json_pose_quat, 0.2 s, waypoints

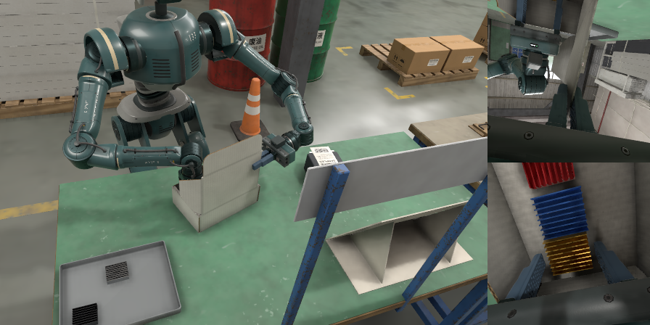R 448 -136 801, 0 7 -100, 100 -1 0, 69. L 537 18 962, -1 -99 -17, 100 -2 3, 7. Base. Camera 1131 -572 1679, -56 51 -65, 62 78 9
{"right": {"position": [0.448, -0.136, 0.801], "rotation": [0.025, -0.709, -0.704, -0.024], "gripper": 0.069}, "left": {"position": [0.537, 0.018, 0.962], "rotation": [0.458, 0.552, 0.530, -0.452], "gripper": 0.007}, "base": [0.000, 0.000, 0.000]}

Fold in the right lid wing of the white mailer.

{"right": {"position": [0.445, -0.138, 0.852], "rotation": [0.026, -0.715, -0.698, -0.023]}, "left": {"position": [0.537, 0.019, 0.959], "rotation": [0.457, 0.553, 0.533, -0.450], "gripper": 0.000}}
